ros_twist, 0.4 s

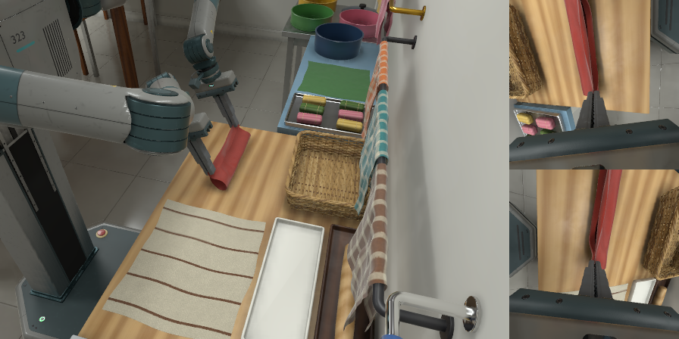R 476 80 875, 42 -1 -91, 91 -1 42, 2. L 478 316 876, 40 0 -92, -92 1 -40, 2. Base. Camera 779 -694 1616, -16 73 -67, 97 24 3

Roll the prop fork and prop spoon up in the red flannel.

right_twist: {linear: {x: 0.000, y: -0.001, z: 0.002}, angular: {x: 0.00, y: 0.00, z: 0.00}}
right_gripper: {position: 0.005}
left_twist: {linear: {x: 0.000, y: 0.000, z: 0.001}, angular: {x: 0.00, y: 0.00, z: 0.00}}
left_gripper: {position: 0.005}
cmd_vel: {linear: {x: 0.000, y: 0.000}, angular: {z: 0.000}}
